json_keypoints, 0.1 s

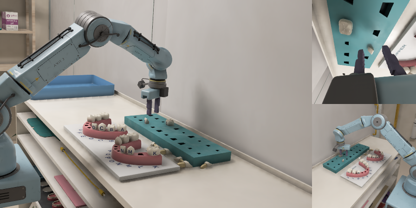R 674 81 91, -1 0 -100, -90 -44 1, 39. Base. Camera -87 -1200 471, 50 84 -23, 87 -50 6
{"arm": {"points": [674.4, 81.1, 210.8, 700.4, 93.9, 90.6, 647.0, 68.1, 91.0]}, "base": [0.0, 0.0, 0.000]}

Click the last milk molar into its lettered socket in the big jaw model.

{"arm": {"points": [713.7, 59.9, 206.8, 743.3, 65.0, 86.9, 684.8, 55.4, 86.7]}}
